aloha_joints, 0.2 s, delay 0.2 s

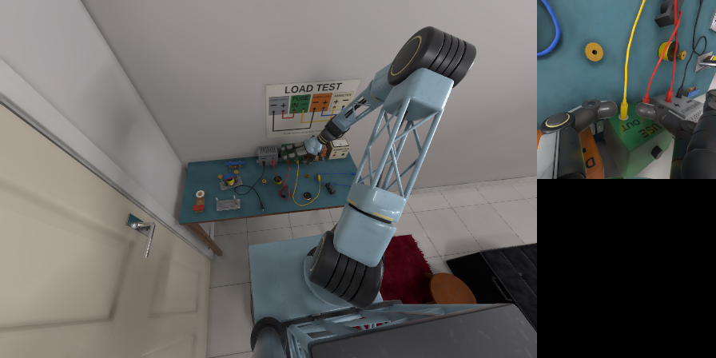R joints 36 49 19 107 25 42 -132, 653 -78 848, 0 54 -84, 1 84 54, 28, tips 0 -27 158, 30 125 157, 0 24 160, -30 125 157. Torso joints 521. Camera 12 194 1665, 55 -8 -83, -15 -99 0
[0.624, 0.851, 0.329, 1.866, 0.437, 0.729, -2.304, 0.18, 0.000, -0.027, 0.158, 0.030, 0.125, 0.157, 0.000, 0.024, 0.160, -0.030, 0.125, 0.157, 0.521]

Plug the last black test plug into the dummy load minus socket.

[0.656, 0.703, 0.354, 2.031, 0.515, 0.600, -2.269, 0.18, 0.000, -0.026, 0.158, 0.030, 0.124, 0.157, 0.000, 0.025, 0.159, -0.030, 0.125, 0.156, 0.522]
